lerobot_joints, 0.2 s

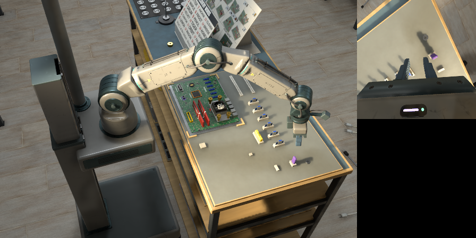R joints 16 58 -20 61 19 54 -7, 696 -301 104, 15 -9 -98, -48 -88 0, 32. Torso joints 541. Base. Camera -25 -1017 1257, 20 63 -75, 95 -32 -1
{"j1.pos": 15.6, "j2.pos": 57.6, "j3.pos": -19.5, "j4.pos": 61.2, "j5.pos": 19.4, "j6.pos": 53.8, "j7.pos": -6.8, "grip.pos": 29, "t1.pos": 541.3, "forward.pos": 0.0, "left.pos": 0.0, "turn_left.pos": 0.0}

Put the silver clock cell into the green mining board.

{"j1.pos": 21.4, "j2.pos": 67.3, "j3.pos": -17.3, "j4.pos": 44.5, "j5.pos": 19.4, "j6.pos": 58.7, "j7.pos": -11.3, "grip.pos": 29, "t1.pos": 541.3, "forward.pos": 0.0, "left.pos": 0.0, "turn_left.pos": 0.0}
